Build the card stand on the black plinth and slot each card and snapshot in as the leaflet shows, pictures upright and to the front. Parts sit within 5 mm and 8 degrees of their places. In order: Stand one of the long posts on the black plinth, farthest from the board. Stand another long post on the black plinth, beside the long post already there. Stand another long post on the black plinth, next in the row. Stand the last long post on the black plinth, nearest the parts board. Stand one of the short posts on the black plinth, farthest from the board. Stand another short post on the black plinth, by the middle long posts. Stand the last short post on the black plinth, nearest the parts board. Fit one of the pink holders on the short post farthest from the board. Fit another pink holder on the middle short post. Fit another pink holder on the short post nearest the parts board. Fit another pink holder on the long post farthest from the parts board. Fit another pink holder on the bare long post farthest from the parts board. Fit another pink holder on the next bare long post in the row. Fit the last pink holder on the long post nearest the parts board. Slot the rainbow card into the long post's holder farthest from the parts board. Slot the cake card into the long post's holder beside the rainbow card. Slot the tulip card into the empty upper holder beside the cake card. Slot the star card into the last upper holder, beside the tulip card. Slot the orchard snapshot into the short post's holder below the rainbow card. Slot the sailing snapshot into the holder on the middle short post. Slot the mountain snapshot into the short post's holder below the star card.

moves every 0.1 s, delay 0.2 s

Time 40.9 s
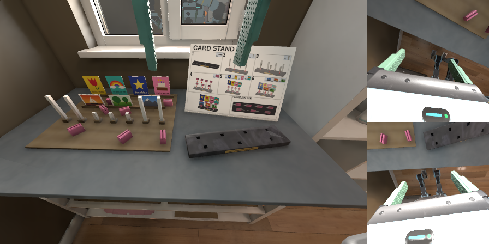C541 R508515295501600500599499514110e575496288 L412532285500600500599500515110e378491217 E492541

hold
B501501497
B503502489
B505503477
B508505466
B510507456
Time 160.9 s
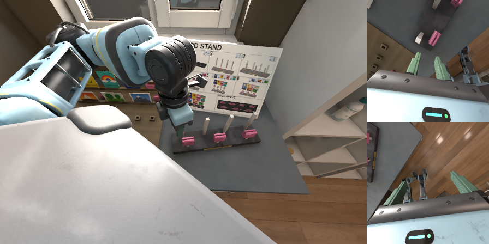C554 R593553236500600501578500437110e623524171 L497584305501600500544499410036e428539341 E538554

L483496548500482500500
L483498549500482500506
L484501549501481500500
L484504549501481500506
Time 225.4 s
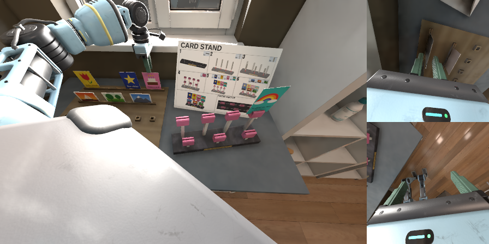C554 R593553236500600500578500437110e623523170 L461588393500600500495500400024e410538336 E538554

L500518500
L500515500
L500510500
L500507500
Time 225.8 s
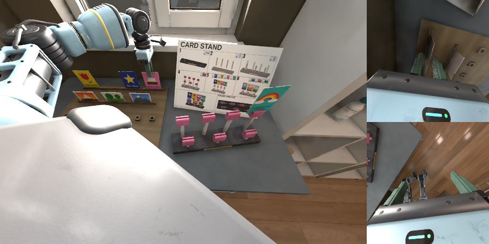C554 R593552236500600500578500437110e623523170 L461595393500600500495500400024e410538335 E538554

hold
hold
L500500500500500500476
hold
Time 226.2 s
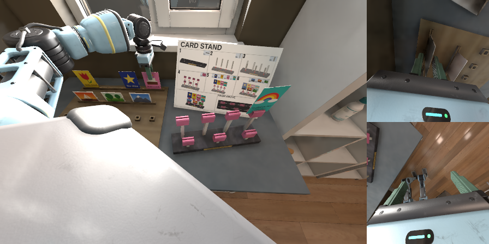C554 R593552236500600500578500437110e623523170 L461598393500600500495500400024e410539336 E538554

hold
hold
hold
hold
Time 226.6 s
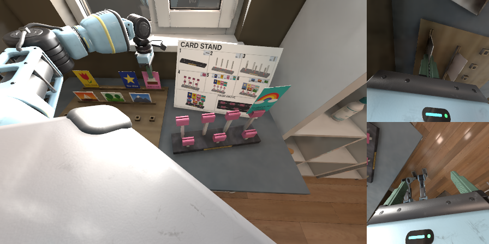C554 R593552236500600500578500437110e623523170 L461598393500600500495500400000e410539336 E538554

L500492500
L500483500
L500474500
L500470499
L503473495
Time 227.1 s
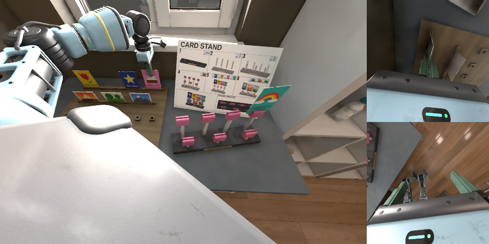C554 R593552236500600500578500437110e623523170 L462594393500600500495500400000e410539335 E538554

L508478488500499500500
L516481478500498500500
L523482469500498500500e498493500
L529484464500498501500e501493499
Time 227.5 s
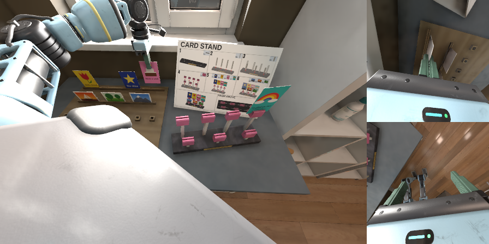C554 R593552236500600500578500437110e623523170 L463583391500600500496500400000e409536335 E538554

L533485462500498501500e506493502
L534487462499498500500e511493504
L536486462499498499500
L536488463499498500500
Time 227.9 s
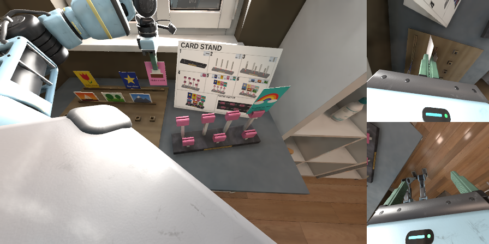C554 R593553236500600500578500437110e623523171 L475576376500600501499501400000e410534335 E538554

L537487464500498500500
L538487465500497500500
L538488465e530489507
L539488466499498500500e533487506
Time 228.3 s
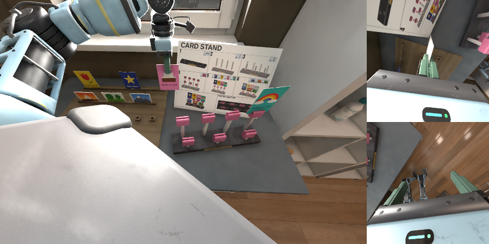C554 R593553236500600500578500437110e623523170 L491570360500600501502501400000e417531338 E538554

L540488467500498500500e535488505
L541488468500498500500e539487503
L540488469500498500500e539488501
L541488469499498499500e540489499
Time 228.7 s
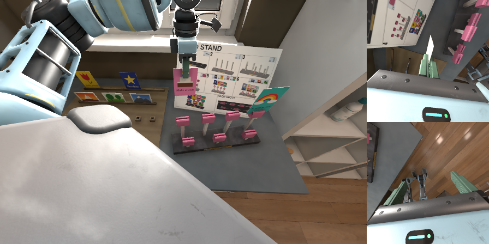C554 R593554236500600500578500437110e623523170 L508566344500600500506500400000e432526341 E538554

L543487471500498499500e544488496
L544489472500497500500e545488493
L544490474e545488490
L542492478500498499500
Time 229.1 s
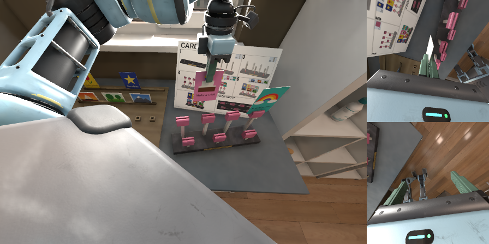C554 R593553236501600500578500437110e623523170 L526560331500600500509500400000e450520340 E538554

L538495482500498499500
L527500489
L516504495500499500500
L507504499
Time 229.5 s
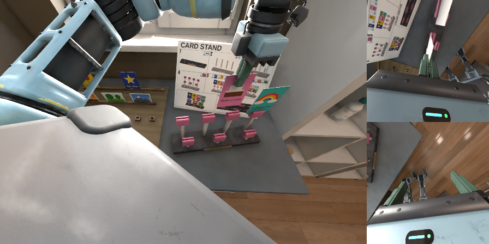C554 R593553236500600500578500437110e623523171 L544556320500600500513500401000e469516335 E538554

L503502500
hold
hold
hold
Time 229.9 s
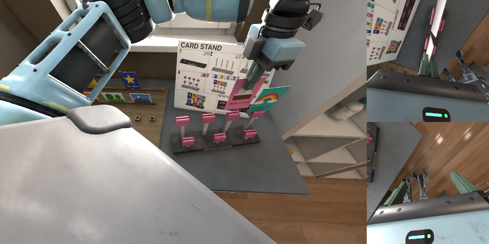C554 R593553236500600500578500437110e623523170 L548558319500600500514500401000e473517333 E538554

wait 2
L500506500500499499500
L500512500500497499500
L499513501
L500509500
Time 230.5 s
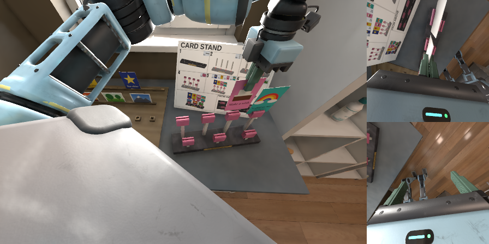C554 R593553236500600500578500437110e623523171 L548559319501600500515500401000e473517334 E538554

L500507500
L500506500
L500507500
L500508500
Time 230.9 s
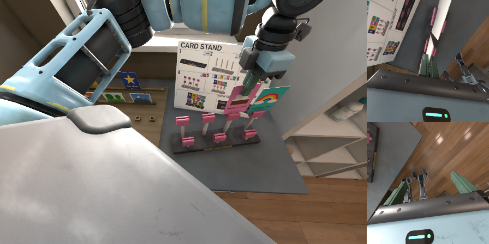C554 R593553236500600500578500437110e623523170 L548563319501600500516500401000e472520335 E538554

L500508500e500499500
L500507500e500499500
hold
hold
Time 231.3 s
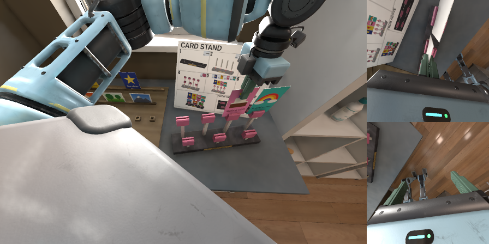C554 R593553236500600500578500437110e623523170 L548567319501600500516500401000e472521335 E538554

hold
L500502500500500500517
hold
hold
hold
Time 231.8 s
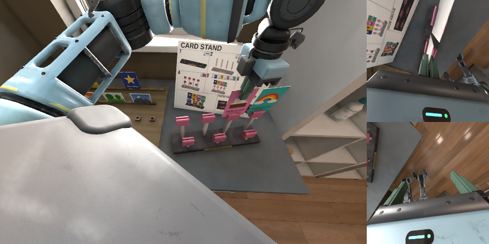C554 R593553236500600500578500437110e623523170 L548567319501600500516500401007e472521335 E538554

hold
hold
L500492500
L500483500
L500476500
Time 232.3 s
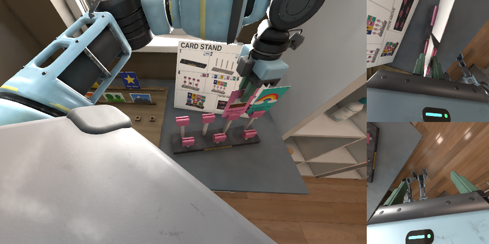C554 R593553236500600500578500437110e623523170 L548567319501600500516500401018e472521335 E538554

L498475501
L489481507500501500500
L479489515
L468495522500501500500e469499509
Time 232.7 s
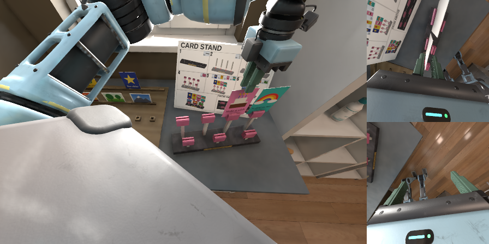C554 R593553236500600500578500437110e623523170 L547557320501600500516500401018e472517334 E538554

L460499526e461501510
L455503528500502500500e456506510
L454505528e454509508
L454506527499502501500e456509505
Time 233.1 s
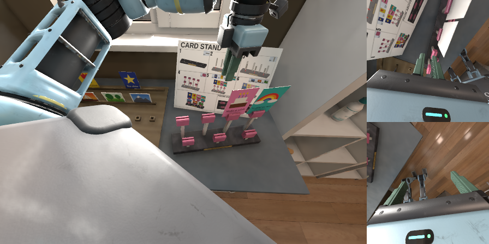C554 R593553236500600500578500437110e623523170 L533555330501600500514500401018e459517337 E538554

L453506526
L453507525500501500500
L452507525500501500500
L452507524500502501500
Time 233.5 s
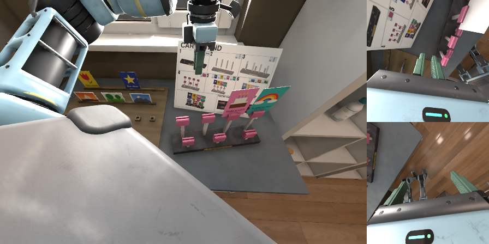C554 R593553236500600501578500437110e623523170 L512558342501600500512500401018e439521340 E538554

L452507524500502501503
L453508523500502500500e461507489
L452508523
L452508522500501500500
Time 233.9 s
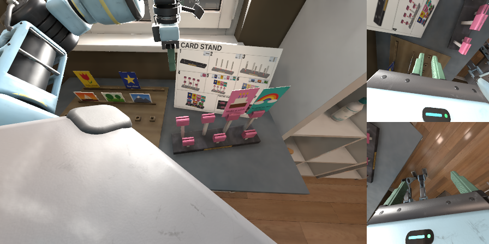C554 R593553236500600501578500437110e623523170 L491561353501600500509500400021e420527338 E538554

L452508523500502500500
L451508522
L451509521500501501503
L451509521500501501500
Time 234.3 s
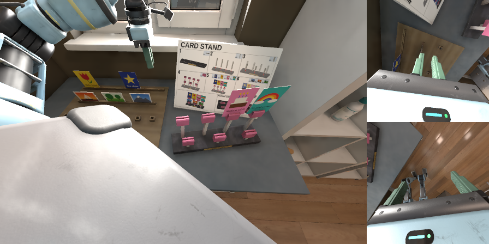C554 R593553236500600501578500437110e623523170 L470564363501600500506499400021e404531332 E538554

L451509521501502500500
L451509520501502500500
L451509519
L451509519500501501500
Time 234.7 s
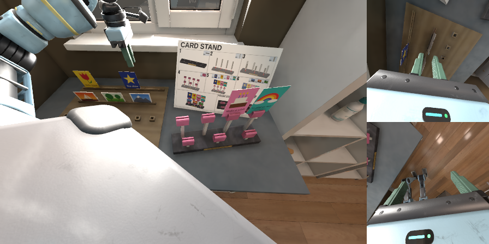C554 R593553236500600501578500437110e623523170 L449568372501600500504500400024e393535325 E538554

L451509519500502500503
L451510519
L450510518501501500500
L450510517501502501500
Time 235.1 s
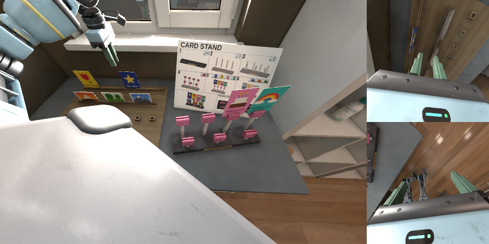C554 R593553236500600501578500437110e623523170 L424573382501600499502499400027e385538319 E538554

L450510517500502501500
L450510516500501500500
L450511515501501500500
L450511514501502500500
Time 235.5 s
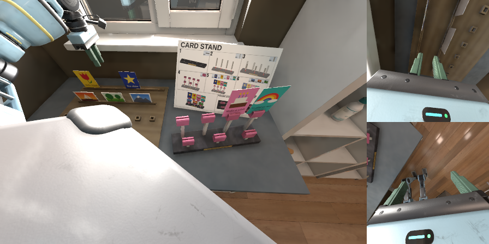C554 R593553236500600501578500437110e623523170 L405576389501600499499499400027e383539317 E538554

L450512514
L454513512501501501500
L460513509501501501500
Re499500500 L471512506e510496509
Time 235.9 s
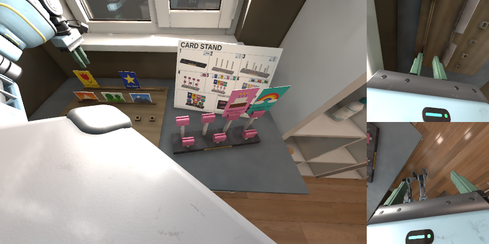C554 R593553236500600501578500437110e623523170 L383581395501600499497499400027e384539318 E538554

L483510504
L493505502
L498503501500501501500
hold
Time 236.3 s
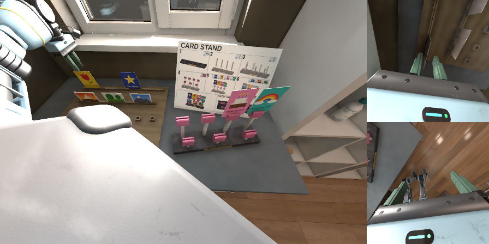C554 R593553236500600500578500437110e623523171 L372587397500600500496500400027e388538322 E538554

L500500501500500500500
hold
hold
L500502502
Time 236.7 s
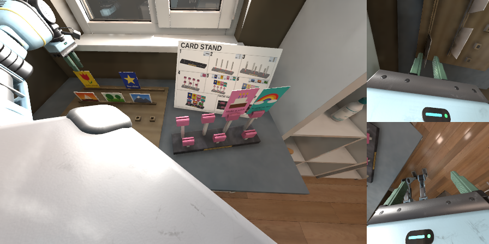C554 R593553236500600500578500437110e623523171 L371587397500600500496500400027e389538322 E538554

L499504503
L499506503
L499508501
L500513500
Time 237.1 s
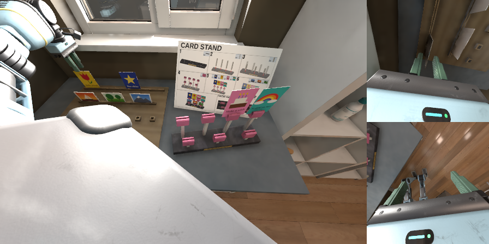C554 R593553236500600500578500437110e623523171 L371588398500600500496500400027e390538323 E538554

L500517500
L500516500
L500513500
L500509500
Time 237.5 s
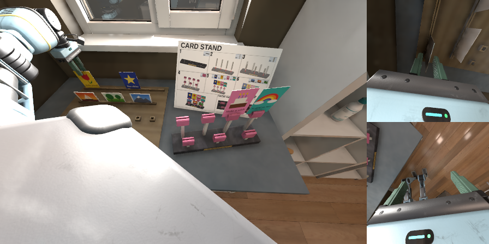C554 R593553236500600500578500437110e623523171 L371594398500600500496500400027e390540324 E538554

L500506500
L500503500
hold
hold
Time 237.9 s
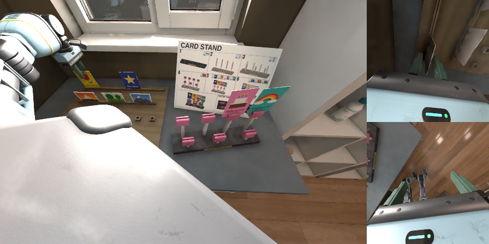C554 R593553236500600500578500437110e623523171 L371598398500600500496500400027e390541323 E538554

L500500500500500500474
hold
hold
hold
